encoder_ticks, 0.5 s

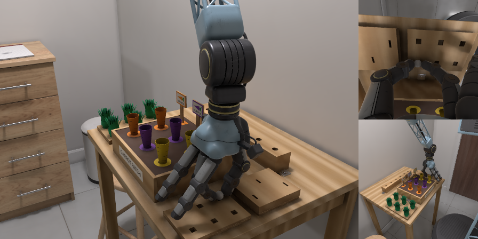R joints -40 84 -32 120 -57 -39 -105, 479 32 37, 0 0 -100, -98 -21 0, 14, tips 0 -21 176, 30 120 161, 0 17 178, -30 123 159. Torso joints 814. Camera 217 -503 472, 28 87 -42, 95 -31 0
1589,3008,1681,3418,1396,1603,854,14,0,-21,176,30,120,161,0,17,178,-30,123,159,814

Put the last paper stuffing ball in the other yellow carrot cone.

1573,2930,1666,3476,1350,1616,872,0,0,-17,175,30,115,166,0,13,176,-30,114,165,814
